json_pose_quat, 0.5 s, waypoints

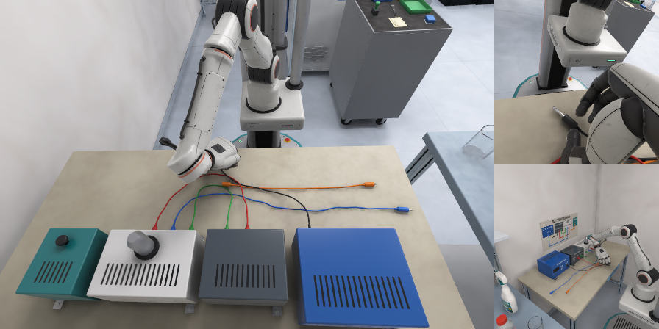R 453 -183 873, -19 -24 -95, -80 60 1, 13, tips 24 42 155, 25 91 156, 9 62 105, -14 57 94, -31 56 85. Base. Camera 955 -2 1564, -58 -7 -81, -3 100 -6
{"arm": {"position": [0.453, -0.183, 0.873], "rotation": [0.140, 0.441, -0.884, 0.065], "gripper": 0.013, "thumb": [0.024, 0.042, 0.155], "index": [0.025, 0.091, 0.156], "middle": [0.009, 0.062, 0.105], "ring": [-0.014, 0.057, 0.094], "little": [-0.031, 0.056, 0.085]}, "base": [0.000, 0.000, 0.000]}

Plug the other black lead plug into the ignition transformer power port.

{"arm": {"position": [0.441, -0.181, 0.848], "rotation": [0.070, 0.449, -0.890, 0.033], "ring": [-0.014, 0.058, 0.093], "little": [-0.030, 0.056, 0.085]}}
